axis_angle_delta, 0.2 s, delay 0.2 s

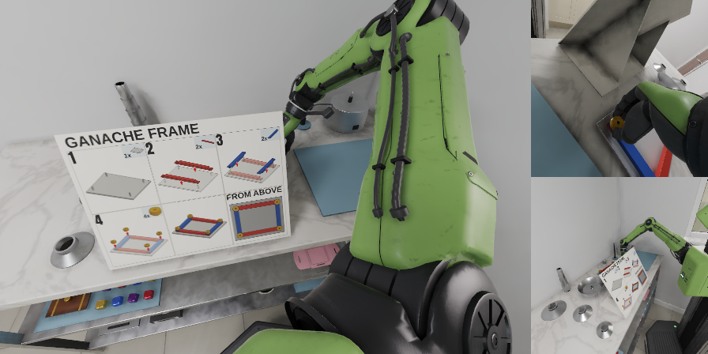R 477 -391 38, 2 -4 -100, 13 99 -4, 19, tips 11 29 124, 24 62 126, 8 63 126, -10 43 56. Base. Head -38 48. Camera 113 -48 493, 53 -41 -74, -62 -79 0

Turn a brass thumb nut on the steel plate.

position: 0.0 -0.1 0.0; rotation: 0.18 0.03 -0.98 7.8; gripper: 0.3; thumb: 0.7 3.2 -1.3; index: -0.3 -1.9 -0.7; middle: -0.2 -2.0 -1.0; ring: 0.0 0.1 0.0
base: 0.0 0.0 0.0
